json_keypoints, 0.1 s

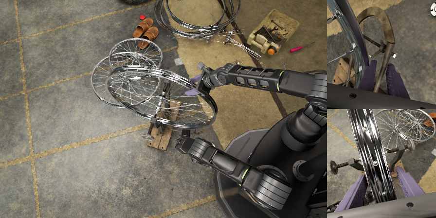R 570 -10 647, 55 12 -83, 29 -96 5, 59. L 539 28 120, 23 -54 -81, -47 66 -58, 21. Camera 240 502 1783, 29 -28 -92, -78 -63 -6
{"right": {"points": [504.4, -24.5, 746.6, 558.6, 28.1, 645.2, 581.5, -47.8, 649.2]}, "left": {"points": [510.8, 92.9, 217.3, 529.2, 41.5, 108.4, 548.5, 14.0, 132.5]}}

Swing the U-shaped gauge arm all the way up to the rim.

{"right": {"points": [504.3, -23.9, 746.0, 557.1, 33.7, 644.5, 582.7, -52.4, 648.8]}, "left": {"points": [510.1, 90.7, 216.3, 528.7, 39.1, 107.5, 548.6, 11.0, 132.5]}}
